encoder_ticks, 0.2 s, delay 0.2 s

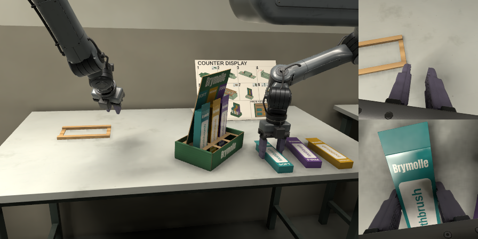R joints 43 30 -101 104 -62 -47 -24, 226 -109 14, -1 0 -100, -1 -100 0, 55. L joints 14 88 -73 112 13 -16 -116, 392 438 147, 68 -13 -72, -33 -93 -14, 26. Torso joints 578. Base. Camera -641 396 481, 92 -18 -34, -18 -98 3
2536,2394,901,3232,1345,1516,1774,55,2203,3045,1220,3320,2195,1868,732,26,578,0,0,2048

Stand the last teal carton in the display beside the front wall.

2538,2395,904,3237,1337,1516,1782,49,2203,3044,1220,3320,2194,1868,732,26,578,0,0,2048
